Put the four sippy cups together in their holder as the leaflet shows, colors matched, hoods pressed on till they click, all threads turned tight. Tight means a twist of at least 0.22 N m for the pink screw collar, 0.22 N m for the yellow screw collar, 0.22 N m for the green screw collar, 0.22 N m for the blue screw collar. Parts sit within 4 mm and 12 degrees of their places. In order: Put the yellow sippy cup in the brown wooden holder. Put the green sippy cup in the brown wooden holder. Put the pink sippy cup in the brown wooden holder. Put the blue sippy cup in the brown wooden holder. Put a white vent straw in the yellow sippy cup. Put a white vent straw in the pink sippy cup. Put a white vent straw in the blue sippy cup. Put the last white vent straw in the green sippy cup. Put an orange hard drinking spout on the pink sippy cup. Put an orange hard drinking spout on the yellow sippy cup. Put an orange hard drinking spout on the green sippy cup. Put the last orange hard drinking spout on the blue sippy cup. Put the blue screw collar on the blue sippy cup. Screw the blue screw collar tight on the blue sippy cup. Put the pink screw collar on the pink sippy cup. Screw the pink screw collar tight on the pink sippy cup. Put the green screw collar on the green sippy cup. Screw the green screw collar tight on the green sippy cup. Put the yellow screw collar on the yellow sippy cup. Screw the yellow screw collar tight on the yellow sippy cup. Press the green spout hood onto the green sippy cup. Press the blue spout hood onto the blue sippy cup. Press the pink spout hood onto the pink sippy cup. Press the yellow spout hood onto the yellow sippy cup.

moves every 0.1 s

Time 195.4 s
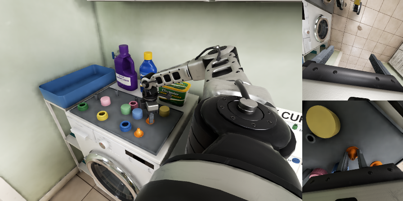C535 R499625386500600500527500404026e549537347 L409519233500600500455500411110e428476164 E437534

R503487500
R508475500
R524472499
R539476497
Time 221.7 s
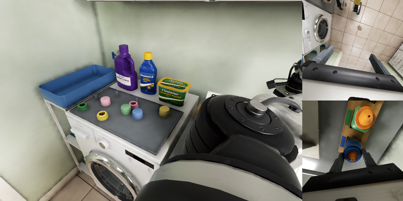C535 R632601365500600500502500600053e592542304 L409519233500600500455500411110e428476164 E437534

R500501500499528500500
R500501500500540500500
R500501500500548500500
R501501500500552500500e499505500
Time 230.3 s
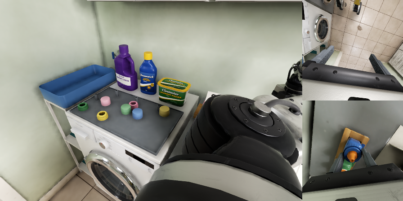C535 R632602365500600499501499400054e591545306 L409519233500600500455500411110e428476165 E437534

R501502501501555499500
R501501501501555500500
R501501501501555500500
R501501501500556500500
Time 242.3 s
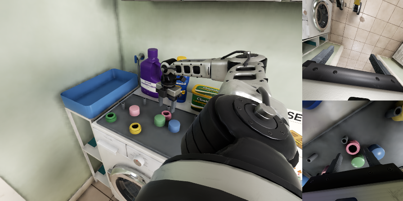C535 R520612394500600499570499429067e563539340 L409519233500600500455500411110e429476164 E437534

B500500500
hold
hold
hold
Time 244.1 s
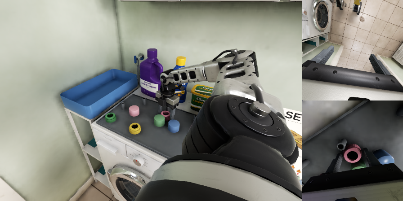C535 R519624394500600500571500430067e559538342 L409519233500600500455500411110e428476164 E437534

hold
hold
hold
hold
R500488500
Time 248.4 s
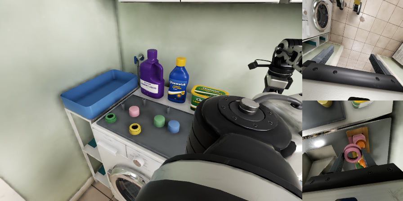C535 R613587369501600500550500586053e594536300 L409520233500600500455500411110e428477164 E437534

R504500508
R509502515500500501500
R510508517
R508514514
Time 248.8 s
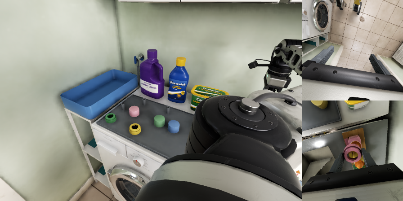C535 R617590375500600499550501586053e592536306 L409520233500600500455500411110e428477164 E437534

R505520509
R502524503
R500520501e499513500
R500515500
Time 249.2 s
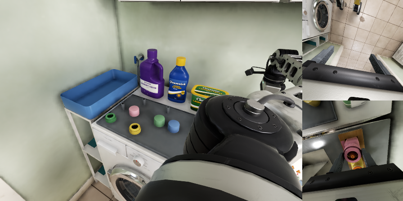C535 R617598376500600500550500586053e590540310 L409519233500600500455500411110e428476164 E437534

R500510500
R500508500
R500505500
hold
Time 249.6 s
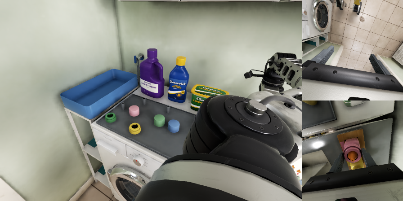C535 R618601376500600500550500586053e590542310 L409519233500600500455500411110e428476164 E437534

hold
R500500500500513500500
R500500500500528500500
R500500500500541500500
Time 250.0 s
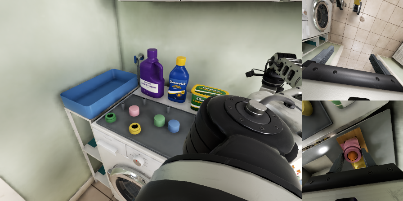C535 R618601376500600499572500570053e590542310 L409519233500600500455500411110e428476164 E437534

R500500500500549500500e500502500
R500500500500553500500
R500500500500554500500
R500500500500554500500e500503500
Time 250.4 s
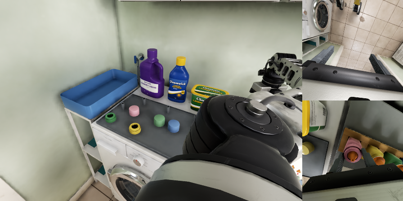C535 R618601376500600500600500499053e590542310 L409519233500600500455500411110e428476164 E437534

R500500500500554500500
R500500500500554500500
R500500500500554500500
R500500500500555500500e500503501
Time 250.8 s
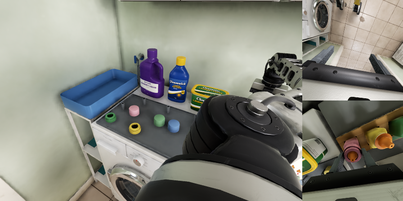C535 R618601376500600500576500435053e590543310 L409519233500600500455500411110e428476164 E437534

R500500500500555500500
R500501500500554500500
R500501500500554500500e499505500
R500501500500554501500
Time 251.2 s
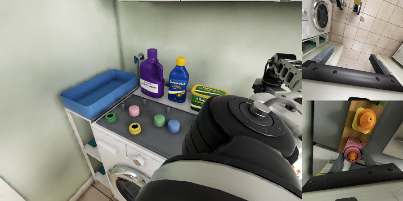C535 R618601376500600500495500400053e590544310 L409519233500600500455500411110e428476165 E437534

R500501500500554501500
R499501500500554500500
R499501500500555500500
R500501500500555501500e499505500
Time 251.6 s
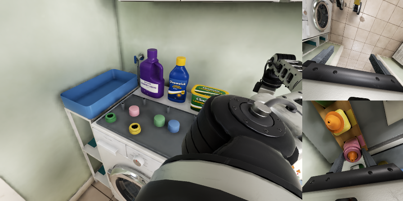C535 R617601376500600500425500434053e590545309 L409519233500600500455500411110e428476164 E437534

R500501501500553501500
R500501501500545500500
R500501500500535500510
R500501500501520500500
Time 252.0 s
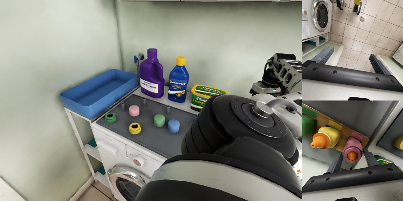C535 R618601376500600500401500488063e589546310 L409519233500600500455500411110e428476165 E437534

hold
R500500500500501500500
R500500500500498500500
R500500500500486500500
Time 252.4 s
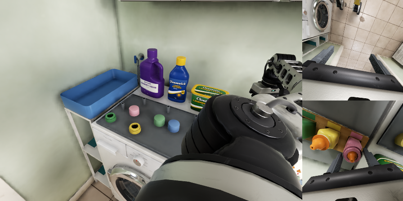C535 R617601376500600500401501490063e589546309 L409518233500600500455500411110e428476164 E437534

R500500500500472500500
R500500500500459500500e500500501
R500500500500450500500
R500500500500446500500
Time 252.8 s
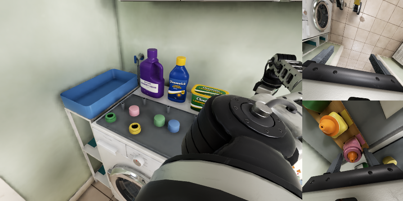C535 R618601376500600500428500431063e589545309 L409519233500600500455500411110e428476164 E437534

R500500500500445500500
R500499500500445500500e500498501
R500499500500445500500
R499500500500445500500
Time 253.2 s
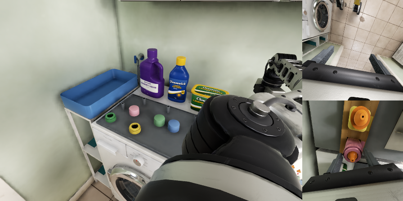C535 R617601376499600500490500400063e590544310 L409519233500600500455500411110e428476164 E437534

R500500500500445500500e499501500
R500500500500445500500
R500500501501445500500
R500500500501444500500
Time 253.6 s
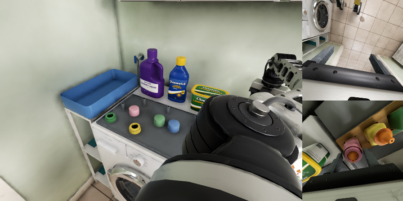C535 R617601376499600500573501432063e589544310 L409519233500600500455500411110e428476164 E437534

R501500499500444499500
R500500500500445499500
R500500500500445500500e500501501
R500500500500445500500
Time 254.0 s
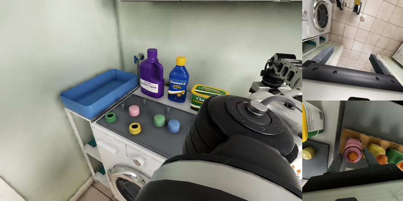C535 R617601376500600500600500508063e590542310 L409519233500600500455500411110e428476164 E437534

R500500500500445500500
R500500500500445500500
R500500500500445500500
R500500500500445500500e500501500
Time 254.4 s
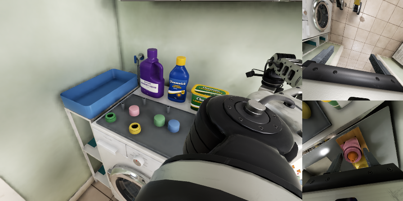C535 R617601376500600500570500571063e590541310 L409518233500600500455500411110e428476165 E437534

R500500500500445500500
R500500500500445500500
R500500500500445500500
R500500500500445500500e500501500
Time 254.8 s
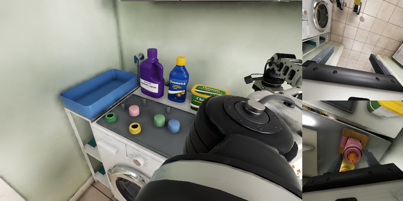C535 R617601376500600500486500599063e590541310 L409518233500600500455500411110e428476165 E437534

R500500500500446500500
R500500500500454500500
R500500500500464500500
R500500500500480500500
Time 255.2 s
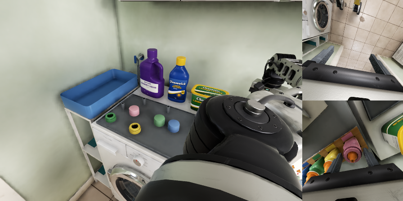C535 R617601376500600500432500573063e590541309 L409519233500600500455500411110e428476165 E437534

R500500500500493500500
hold
R500500500500500500477
hold
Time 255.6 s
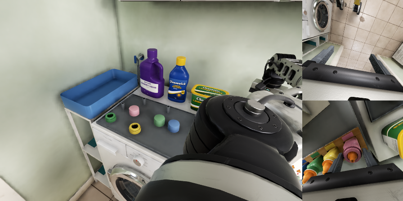C535 R617601376500600500430500571054e590541309 L409519233500600500455500411110e428476164 E437534

hold
hold
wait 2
R500500500500514500500
R500500500500529500500e500503501
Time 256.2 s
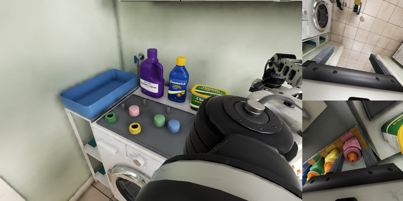C535 R617601376500600500440500580054e590541309 L409519233500600500455500411110e428476164 E437534

R500500500500542500500
R500500500500550500500
R500500500500554500500
R500500500500555500500e500503502
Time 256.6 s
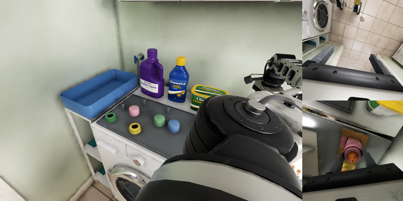C535 R617601376500600500510500600054e590541310 L409519233500600500455500411110e428476164 E437534

R500500500500555500500
R500500500500555501500
R500500500500555501500
R500500500500556500500e500503502
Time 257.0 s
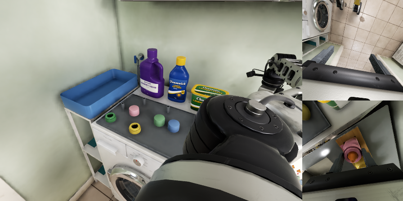C535 R618601376500600500579500561054e590541310 L409518233500600500455500411110e428476165 E437534

R499501500500556500500
R499501500500555500500
R500500500500555501500
R500500500500555501500e499503500
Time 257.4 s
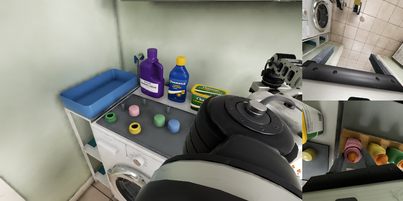C535 R618601376500600500600500494054e590542310 L409518233500600500455500411110e428476165 E437534

R499500500500555501500
R499501500500555500500
R499501500500556500500e499505499
R499501500501556501500
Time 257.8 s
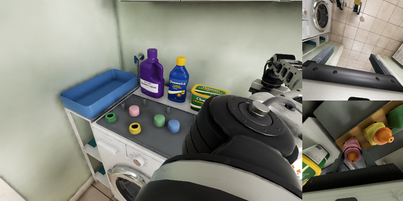C535 R618602376501600499564499423054e590544310 L409519233500600500455500411110e428476165 E437534

R500501500501555501500
R500501501500555501500
R500501501500555501500
R499501501500555500500e499505499
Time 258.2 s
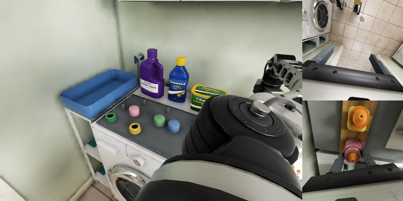C535 R618602376500600499478499403054e589544310 L409519233500600500455500411110e428476164 E437534

R500501501501555500500
R500501501501555500500
R500501501501556500500
R500501501501554500500
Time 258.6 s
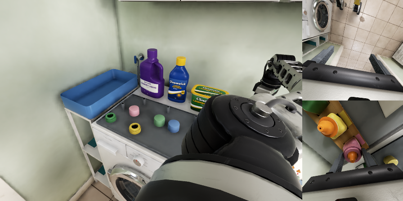C535 R617602376500600500413500450054e589545310 L409519233500600500455500411110e428476165 E437534

R500501501501546500500e500505499
R500501501500536500510
R500501500500520500500
R500501500500507500500
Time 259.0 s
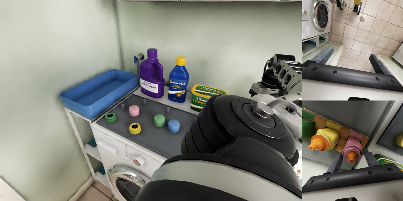C535 R617602376500600500400500491064e589546310 L409519233500600500455500411110e428476164 E437534

hold
R500499500500498500500
R500500500500487500500
R501500500500473500500
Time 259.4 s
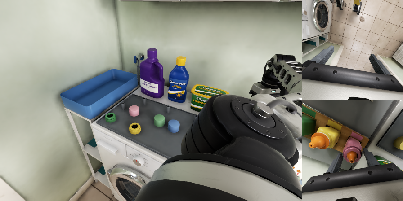C535 R617602376500600500402500478064e589546310 L409519233500600500455500411110e428476164 E437534

R501500500501461500500
R500500500501452500500e501500499
R500500499500449499500
R500500500500448499500
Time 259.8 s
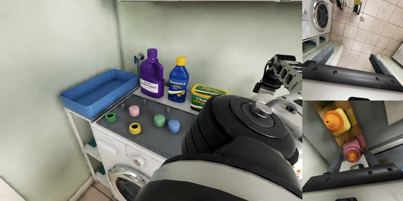C535 R617602376500600500439500421064e589546309 L409519233500600500455500411110e428476164 E437534

R500500500500447500500
R500499500500447500500e500499501
R500500500500448500500
R500500500500448500500
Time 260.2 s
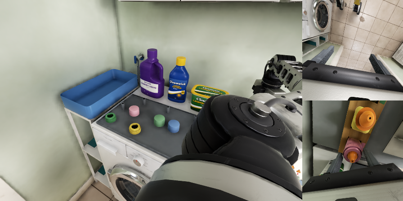C535 R617602376499600500513500401064e589545310 L409519233500600500455500411110e428476164 E437534

R500500500500448499500
R500500500500448500500
R500500500500448500500e500501501
R500500501500447500500
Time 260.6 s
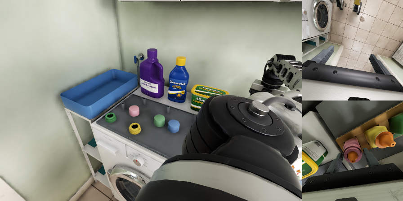C535 R617602376500600500578500438064e589543310 L409519233500600500455500411110e428476164 E437534

R500500500500447500500
R500499500500448500500
R500500500500448500500
R500500500500448500500e500500500
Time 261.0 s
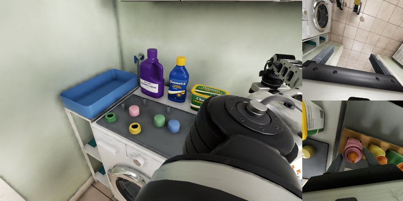C535 R617602376500600499599500511064e590542310 L409519233500600500455500411110e428476165 E437534

R500500500500448500500
R500500500501448500500
R500500500500447500500
R500500499500449500500e500502499
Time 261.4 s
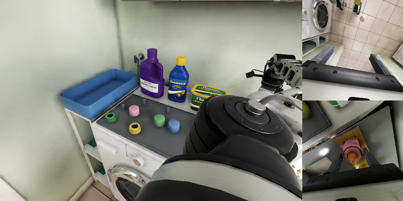C535 R617602376500600500563500577064e590541310 L409518233500600500455500411110e428476165 E437534

R500500500500456500500
R500500500500466500500
R500500500500481500500
hold
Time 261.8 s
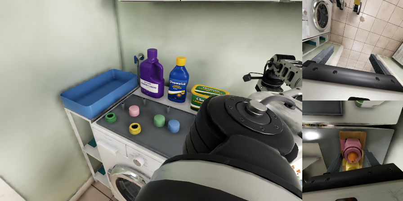C535 R617602376500600500528500596064e590542310 L409519233500600500455500411110e428476164 E437534

R500500500500499500500
R500500500500500500476
hold
hold
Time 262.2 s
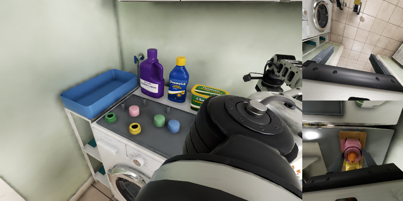C535 R617602376500600500527500596054e590542310 L409519233500600500455500411110e428476164 E437534

hold
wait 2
R500500500500514500500
R500500500500529500500
R500500500500542500500
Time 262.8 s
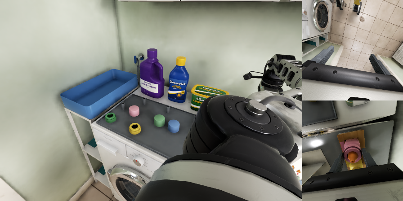C535 R617602376500600500553500585054e590542310 L409519233500600500455500411110e428476164 E437534

R500500500500548501500e500503502
R500500500500539501500
R500500500500526500500
R500500500500520500500
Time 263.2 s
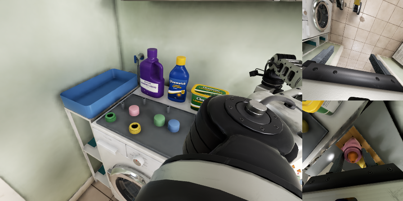C535 R618601376500600500586500551054e590542310 L409518233500600500455500411110e428476165 E437534

R500500500500518500500
R500500500500518500500
R500500500500521500500
R500500500500533500500e499505499
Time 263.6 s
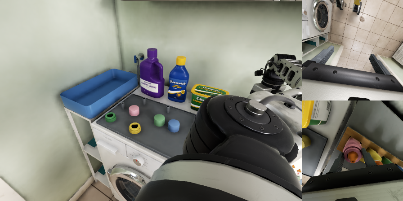C535 R618602376500600500597500524054e590542310 L409518233500600500455500411110e428476165 E437534

R500500500500547500500
R500500500500554501500
R500500500500555501500
R499500500500555500500
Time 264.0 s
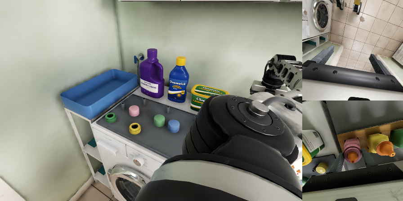C535 R618602376500600500582500443054e590543310 L409519233500600500455500411110e428476164 E437534

R499500500500555500500e500504499
R499500500500555500500
R500500500500554501500
R500500500500547501500
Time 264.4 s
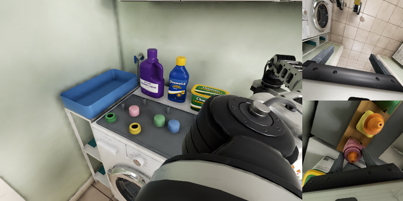C535 R618602376500600500517500401054e590544310 L409519233500600500455500411110e428476164 E437534

R499500501500537500500
R499500501500525500500
R500500500501517500500e501503499
R500500500501514500500
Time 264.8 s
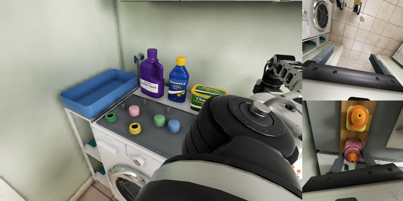C535 R618602376500600500482500402054e589544310 L409519233500600500455500411110e428476164 E437534

R500500500501513500500
R500500501500513500500
R500500501500513500500
R500500501500512500500
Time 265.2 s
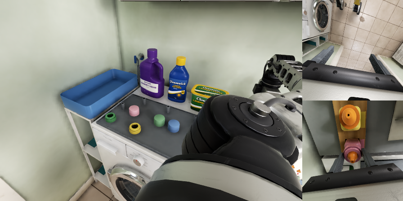C535 R618602376500600499465500406054e589544310 L409518233500600500455500411110e428476165 E437534

R500500500501512500500
R500500500501513500500
R500500501501513500500
R500500501500513500500
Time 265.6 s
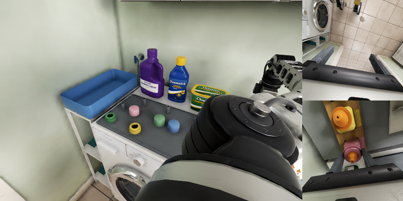C535 R618602376500600500449500414054e589545310 L409519233500600500455500411110e428476165 E437534

R500500501500513500500e498505500
R500500500500498500500e500500499
hold
hold
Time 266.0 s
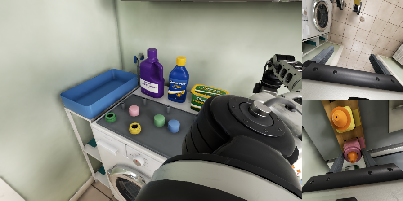C535 R617602376500600500446500416054e589544310 L409519233500600500455500411110e428476164 E437534

hold
hold
R500500500500500500512
hold
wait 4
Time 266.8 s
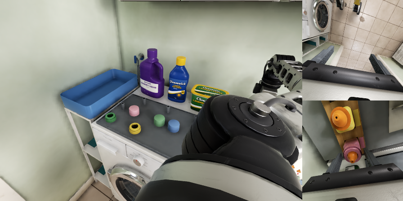C535 R617602376500600500446500416066e589544310 L409519233500600500455500411110e428476164 E437534

R500488500500499500500
R497477500500498500500
R484475501500494500500
R470480502500488500500
